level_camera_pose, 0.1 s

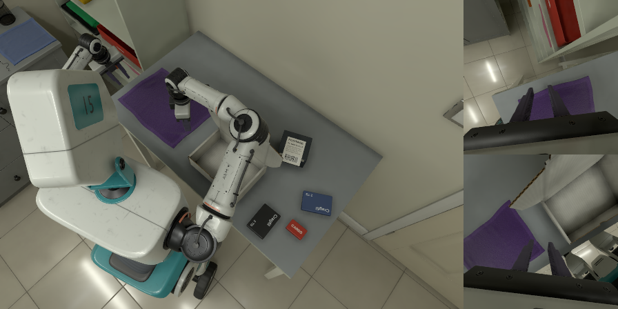R -170 976 599, -2 100 2, 6 2 -100, 38. L -498 1061 888, 10 98 18, 77 -20 60, 38. Base. Camera 1932, 0 90 43, 100 0 0
R457744400498600502506502400038 L375765472510598518577480560038 B500500500

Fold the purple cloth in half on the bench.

R457746401498600502501502400038 L377766472509598517576482562038
